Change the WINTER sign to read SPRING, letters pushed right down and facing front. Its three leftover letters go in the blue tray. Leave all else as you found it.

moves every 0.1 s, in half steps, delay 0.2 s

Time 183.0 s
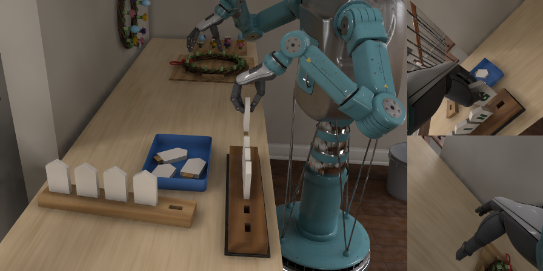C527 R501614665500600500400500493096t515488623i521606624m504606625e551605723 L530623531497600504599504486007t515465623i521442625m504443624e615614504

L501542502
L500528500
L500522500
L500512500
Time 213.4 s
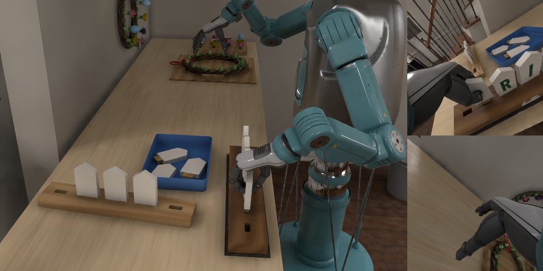C527 R507614657500600500402500519096t515488623i521606624m504606625e570605700 L526639463495597522600505501009t512467624i524443625m506442625e608623484

L500510500
hold
hold
L500500500
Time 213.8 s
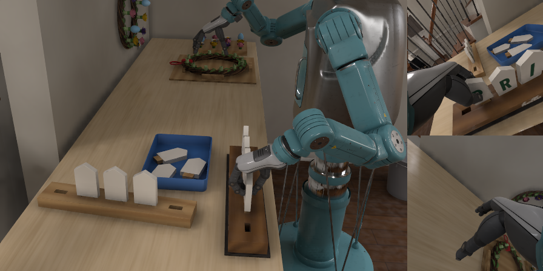C527 R507614657500600500402500519096t515488623i521606624m504606625e570605700 L526641463495597522600505502009t512467624i524443625m506442625e608623485

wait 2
L500508500t503475490i498511496m499512494
L500516500t505462481i496518492m499518490
L500520500t506460478i496519491m498520489
L500520500t507459478i495520491
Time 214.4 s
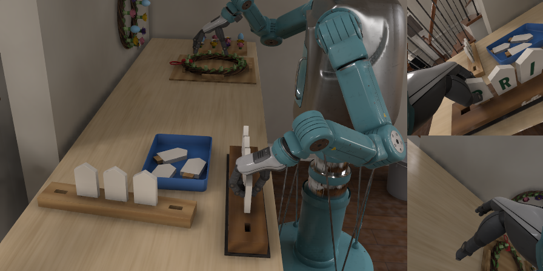C527 R507614657500600500402500519096t515488623i521606624m504606625e570605700 L526643463495597522600505502008t511466624i524444625m504442625e608624486

L500520500i494518492m502519490
L501526502i491515494m498521489
L501526502m496521488
Lt508458477i490519491m496520489
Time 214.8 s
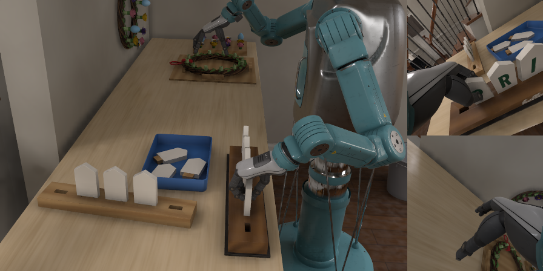C527 R507614657500600500402500519096t515488623i521606624m504606625e570605700 L526644462494597522600506503007t513465624i529445625m508443625e609624487

hold
Li492521490
hold
L499520503t504477491i495511496m497511495
L499512503t500499500i499500500m499500500
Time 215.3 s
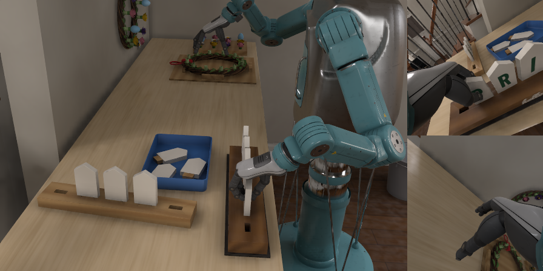C527 R507614657500600500402500519096t515488623i521606624m504606625e570605700 L526645462494597522600506502007t513465624i527444626m509443625e609624486

L501506502t500501500i500499500m500499500
L500502500t500501500i501498500m501499500
L501496502t500501500i501498500m501498500
Lt500501500i500497500m501498500
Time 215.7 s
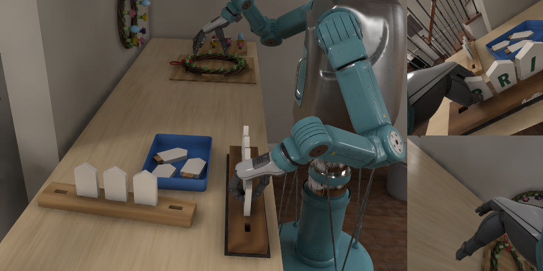C527 R507614657500600500402500519096t515488623i521606624m504606625e570605700 L526645463495597522600505502012t513468624i527442626m508441625e608624486

L500494500t501507500i499491500m500492500
L500492500t502511500i499487500m499487500
L500480500i499488500m498489500
L500464500i498493500
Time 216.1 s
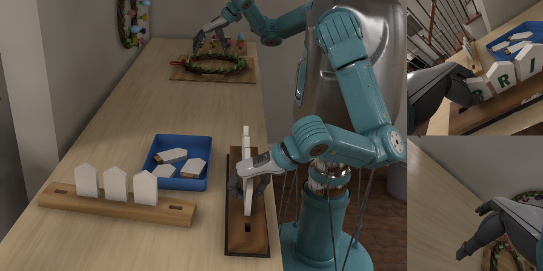C527 R507614657500600500402500519096t515488623i521606624m504606625e570605700 L526644463495597522600505502026t514474625i526433626m509433625e608624486

L499444498t501502500
L500424500
L476426503498488501500
L438450509495468497500
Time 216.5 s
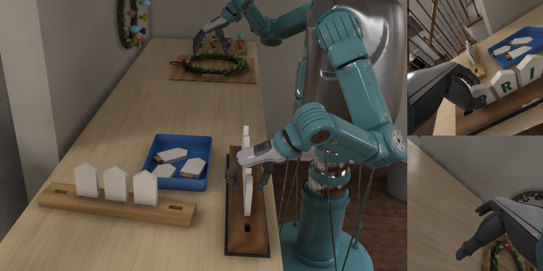C527 R507614657500600500402500519096t515488623i521606624m504606625e570605700 L526633463494597522600505502038t515480624i524427626m507427625e607621482

L402476514492452496500e436494476
L378492519492442496500
L368500521492436494500
L366504521492434494500
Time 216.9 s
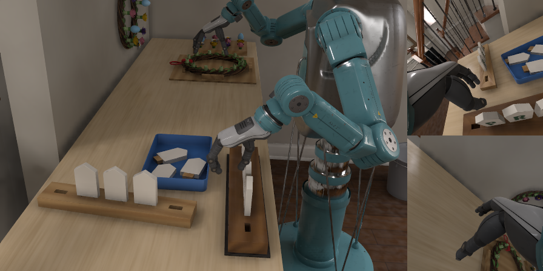C527 R507614657500600500402500519096t515488623i521606624m504606625e570605700 L508626465492598516595503531038t515480624i524427626m507426625e595618476

L370504520492436494500
L380502517492440494500e365464498
L389502514494444494500e363466518
L393502515494446494500e365468538
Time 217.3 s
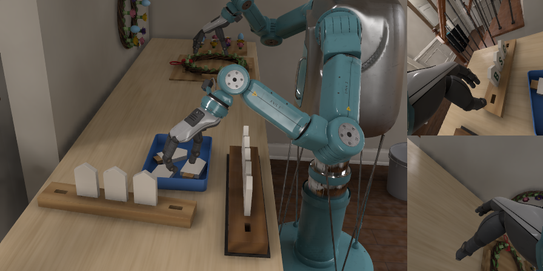C527 R507614657500600500402500519096t515488623i521606624m504606625e570605700 L482627469492599507572501569038t515480624i524427626m507426625e569611472

L395504514496448493500
L397504513498450492500
L400504517498454492500
L415502516498462492500
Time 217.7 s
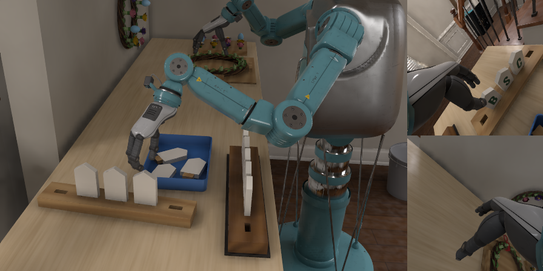C527 R507614657500600500402500519096t515488623i521606624m504606625e570605700 L461627471496600502541500591038t515480624i524427626m507426625e541605483

L437500513498472494500
L461500508499482498500
hold
hold
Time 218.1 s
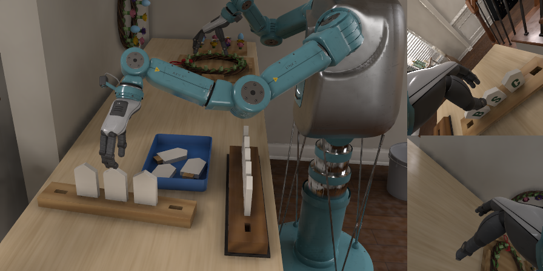C527 R507614657500600500402500519096t515488623i521606624m504606625e570605700 L447627473500600500520500598038t515480624i524427626m507426625e524595498

hold
L499502503500500500500
hold
hold
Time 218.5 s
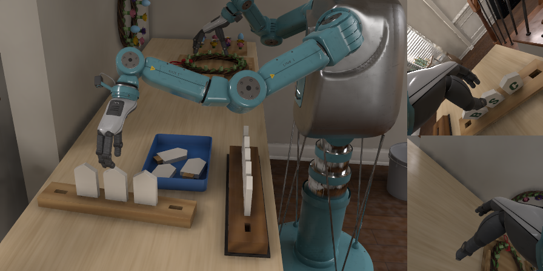C527 R507614657500600500402500519096t515488623i521606624m504606625e570605700 L447627473500600500519500598038t515480624i524427626m507426625e524595499

L500516500t500496500i499505499m499503500
L500534500t500494500i499507499m499505500
L500550500t500494500i500506500
L500556500t500495500i500504500m500505500
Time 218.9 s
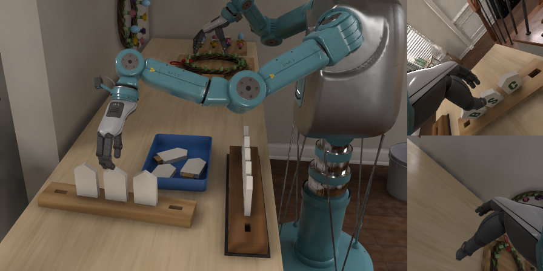C527 R507614657500600500402500519096t515488623i521606624m504606625e570605700 L447631473500600500520500598032t515477625i524431625m506429625e524596499

L502550499t500496500i500504500m500505500
L500536500t500496500i500505500m500505500
L500522500t500496500i500505500m500505500
L500510500t500495500i500505500m500505500
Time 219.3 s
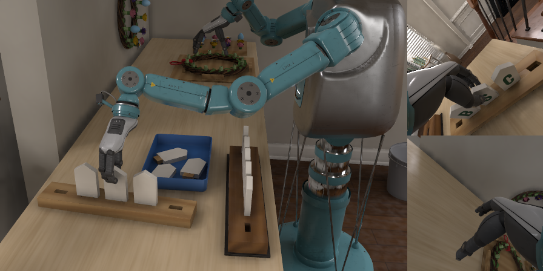C527 R507614657500600500402500519096t515488623i521606624m504606625e570605700 L447641473500600500519500598020t515471625i524436625m506435625e525599501

L500504500t500495500i500505500m500505500
Lt500495500i500505500m500505500
Lt500500499i500501500m500502500
Lt502483494i498507497m500506497
